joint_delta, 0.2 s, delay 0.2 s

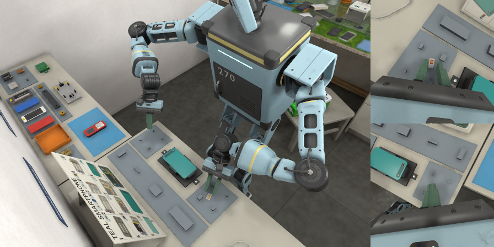R joints 87 60 -92 125 -122 55 34, 437 -196 952, 40 31 -86, 62 -78 0, 0. L joints 76 42 -96 123 -157 91 106, 438 197 888, 59 20 -78, 33 -94 0, 23. Torso joints 495. Base. Camera 810 514 1845, -42 -51 -75, -74 67 -4

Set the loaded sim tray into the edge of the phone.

L484494492478481483503500 B500500500
